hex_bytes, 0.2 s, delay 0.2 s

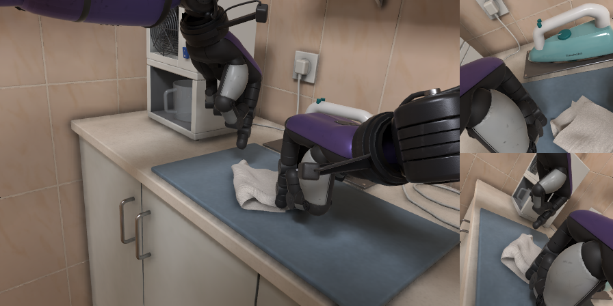R 123 326 617, -17 91 38, -20 -41 89, 0, tips 37 77 141, 30 82 217, 11 76 130, -17 70 116, -39 68 105. L 41 282 801, 8 99 -15, -43 -10 -90, 0, tips 36 -77 140, 30 -84 218, 11 -76 130, -18 -70 116, -39 -68 105. Camera 1204, 3 37 93, 100 -7 0

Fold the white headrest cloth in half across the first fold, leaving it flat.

8037F3814800800800FFF800800800800800800800800800800800800800800800800801800800800800FF7800800800800800800800800800800800800800800800
